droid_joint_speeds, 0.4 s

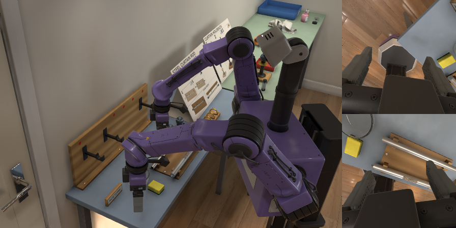R joints 170 -8 -8 126 26 -53 -1, 404 -272 173, 0 0 -100, 0 -100 0, 94. L joints 146 1 29 92 0 -70 53, 511 76 187, 0 0 -100, 0 -100 0, 94. Torso joints 702. Base. Camera 531 919 1073, -11 -82 -55, -99 11 4

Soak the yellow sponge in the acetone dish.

[0.00, 0.00, 0.00, 0.00, 0.00, 0.00, 0.00, 0.00, 0.00, 0.00, 0.00, 0.00, 0.00, 0.00, 0.00, 0.00, 0.000, 0.052, -0.006, -0.577]
